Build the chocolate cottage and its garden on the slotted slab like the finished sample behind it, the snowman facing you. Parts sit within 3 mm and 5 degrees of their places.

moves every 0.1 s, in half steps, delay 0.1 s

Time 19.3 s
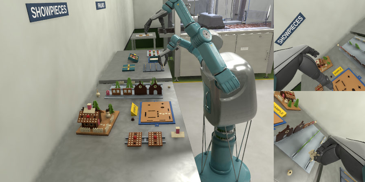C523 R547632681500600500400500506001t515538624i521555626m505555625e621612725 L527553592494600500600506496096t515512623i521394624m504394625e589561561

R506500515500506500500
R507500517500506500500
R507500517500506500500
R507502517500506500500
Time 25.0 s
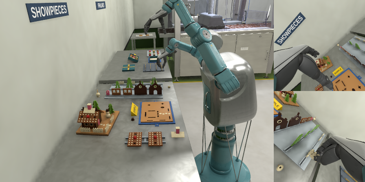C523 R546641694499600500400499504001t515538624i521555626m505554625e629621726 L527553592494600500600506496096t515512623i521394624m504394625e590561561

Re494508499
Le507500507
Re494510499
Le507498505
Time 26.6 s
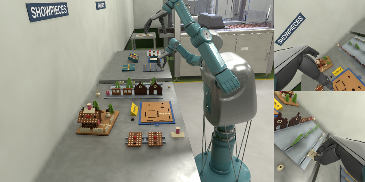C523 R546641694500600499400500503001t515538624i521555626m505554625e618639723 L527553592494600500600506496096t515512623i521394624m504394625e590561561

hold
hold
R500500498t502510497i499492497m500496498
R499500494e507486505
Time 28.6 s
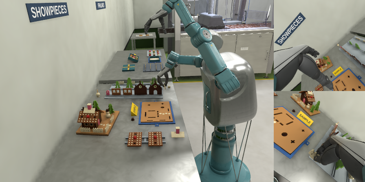C523 R543657623517598489402517503001t516538624i520555625m505554625e571627699 L527553592494600500600506496096t515512623i521394624m504394625e590561561

R497526393495500493500e446502411
R497526393493500493500 Le498500498
R495526393493500493500
R498526395495500493500
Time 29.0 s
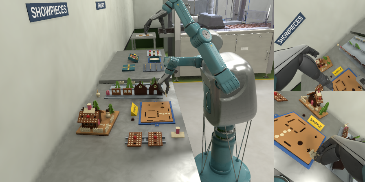C523 R542663598523596485403524503001t516538624i520555625m505554625e558628676 L527553592494600500600506496096t515512623i521394624m504394625e590561561

R498526397495500493500t500511497m500497499
R497526401495502495500
R497526417495502495500
R498524438495500497500
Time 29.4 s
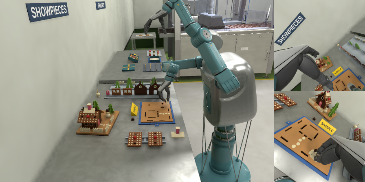C523 R542668580527595483404528503001t515538625i520555625m504555626e554631661 L527553592494600500600506496096t515512623i521394624m504394625e590561561

R498518462
R499514482
R499508494
hold
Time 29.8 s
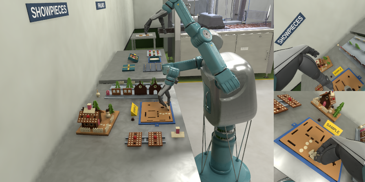C523 R542671573528594481404529502001t515538625i520555625m504555626e554633653 L527553592494600500600506496096t515512623i521394624m504394625e590561561

hold
hold
R500500500500500498500
R500502500501500496500
R498504500
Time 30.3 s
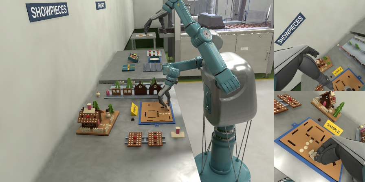C523 R542672572529594481405530502001t515538625i520555625m504555626e554633653 L527553592494600500600506496096t515512623i521394624m504394625e590561561

R494504501
R494504501
R494504501500502502500
R500504502502500510500
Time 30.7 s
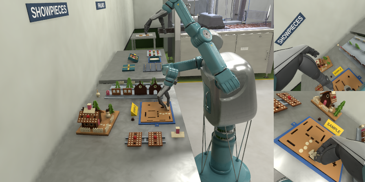C523 R541672573530594482405531502001t515538625i520555625m504555626e554634653 L527553592494600500600506496096t515512623i521394624m504394625e590561561

R508502501503500520500e498488498
R512502496510498525500
R511504492518496523500
R509504493519496519500
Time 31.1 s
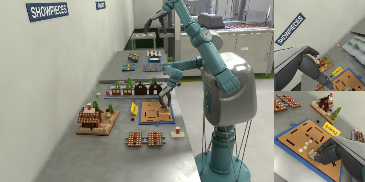C523 R542673572517598487402518503001t515538625i520555625m504555626e554632652 L527553592494600500600506496096t515512623i521394624m504394625e589561561

R507504495514496514500
R504502497509498507500
hold
hold
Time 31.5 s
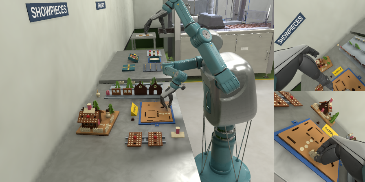C523 R543674572509600496400509502001t515538625i520555625m504555626e553629646 L527553592494600500600506496096t515512623i521394624m504394625e589561561

hold
R502502500500500502500e500490498
R504502497503500506500e499480494
R506504497506500513500e499472484
R508506497507500519500
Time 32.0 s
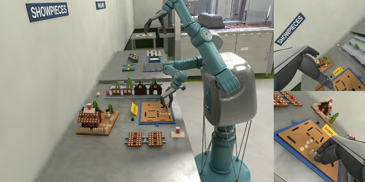C523 R543674572506600498400506502001t515538625i520555625m504555626e553625644 L527553592494600500600506496096t515512623i521394624m504394625e590561561

R508506497507500517500
R506504499504500512500t501508498i500495498m500497499
Rt500503499i500498499m500499499
Rt500499500i500501500m500501500
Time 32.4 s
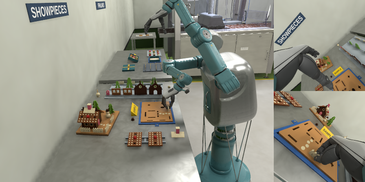C523 R544675571496600502400496502001t515538625i521555625m504555626e553624641 L527553592494600500600506496096t515512623i521394624m504394625e590561561

Ri500501500m500501500
Rt500498500i500502500m500502500
R500500500t500498500i500502500m500503500
Rt500494500i500505500m500506500
Rt500496500m500504500
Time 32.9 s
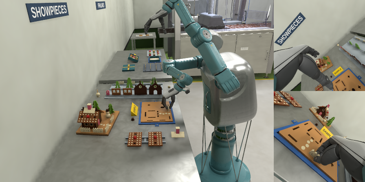C523 R544675571496600502400496502006t515536625i521557626m504557626e553624641 L527553592494600500600506496096t515512623i521394624m504394625e590561561

hold
hold
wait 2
R500498500
R500492500
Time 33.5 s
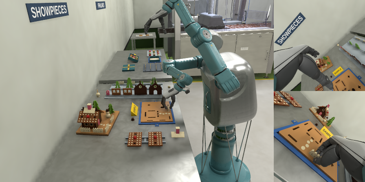C523 R544675571496600502400496502014t515532625i521562626m504561626e553624641 L527553592494600500600506496096t515512623i521394624m504394625e590561561

R500478500
R501462504502498500500e499470504
R499448518502494500500e499442522
R497440535500488500500e500436549 Le503500504
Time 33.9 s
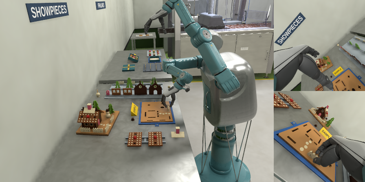C523 R544671572496600502400496502014t515532625i521562626m504561626e553622641 L527553592494600500600506496096t515512623i521394624m504394625e589561561

R494444562500478500500e501454585
R487456583500470498500e507474618 Le495502497
R483462600500466498500
R485466608500464498500
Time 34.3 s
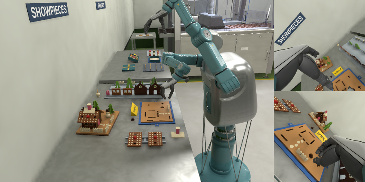C523 R543660583496600501401496487014t515532625i521562626m504561626e554612658 L527553592494600500600506496096t515512623i521394624m504394625e590561562

R485466610500464498500e550512650
R483466610500462498500 Le502500500
R481468610502462498500
R481468610502462500500
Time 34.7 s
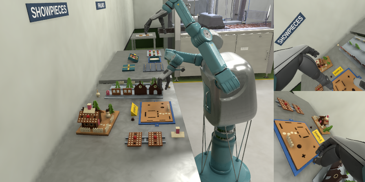C523 R540653606497600500408497462014t515532625i521562626m504561626e564613689 L527553592494600500600506496096t515512623i521394624m504394625e590561562

R483470610500462500500
R483474610500462498500
R481482612502462498500
R481492612502462500500
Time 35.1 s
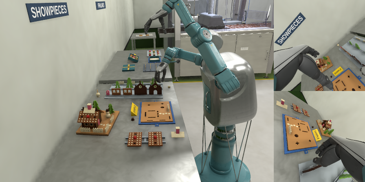C523 R536646631498600499423497436014t515532625i521562626m504561626e587617713 L527553592494600500600506496096t515512623i521394624m504394625e590561561

R481502612502460500500
R482508614502460500500
R482512614502460500500
R484512614502460500500e524504510
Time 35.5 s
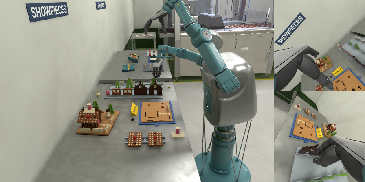C523 R533646652499600498441498419014t515532625i521562626m504561626e596620719 L527553592494600500600506496096t515512623i521394624m504394625e590561561

R483512612502460498500e509500505
R483512612504460499500
R483514608504460499500
R484518602502462500500
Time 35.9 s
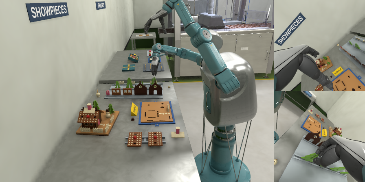C523 R529648676500600498466498406014t515532625i521562626m504561626e599621720 L527553592494600500600506496096t515512623i521394624m504394625e589561561

R487532583502470500500
R491548560504478499500
R493562533504486499500
R496568515
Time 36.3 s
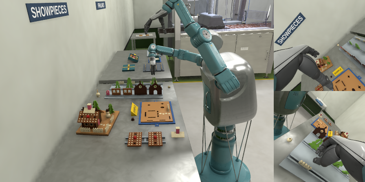C523 R527655693500600499487499401014t515532625i521562626m504561626e595623718 L527553592494600500600506496096t515512623i521394624m504394625e589561561

R499558504
R500540502
R500520500
R500508500
